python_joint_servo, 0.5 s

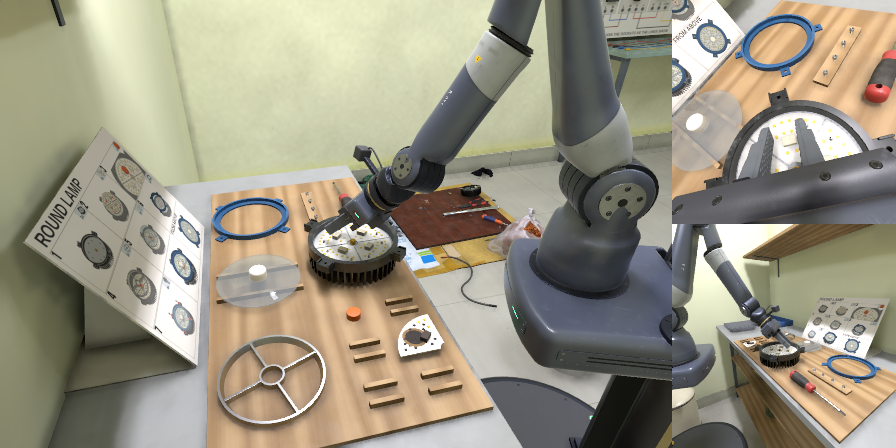R joints -4 31 119 -123 23 -36, 511 -41 85, 67 -29 -69, -39 -92 0, 29. Torso joints 501. Camera 384 696 545, 15 -84 -52, -99 -16 -2
arm.servo_j([-0.073, 0.535, 2.082, -2.142, 0.409, -0.622])
arm.gripper.move(0.029)
torso.move(0.501)

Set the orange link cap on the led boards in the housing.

arm.servo_j([-0.185, 0.441, 1.976, -1.134, 0.456, -1.447])
arm.gripper.move(0.043)
